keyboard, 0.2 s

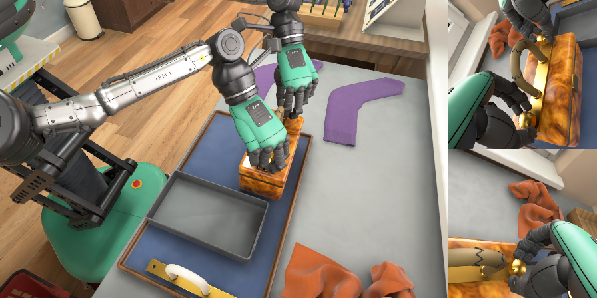R 69 420 319, 1 100 1, 62 0 -78, 23, tips 15 28 125, 24 66 126, 6 66 126, -9 40 66, -21 39 60. L 128 421 461, 1 100 0, -24 1 97, 22, tips 15 -28 125, 24 -64 126, 6 -65 126, -9 -40 66, -22 -39 59. Camera 1270, -2 78 63, 100 3 0

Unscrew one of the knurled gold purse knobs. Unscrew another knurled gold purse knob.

R> x5 thumb 0 1 0 index -1 -1 0 middle 0 1 -1 L> x5 thumb 0 -3 -2 middle 0 0 -2
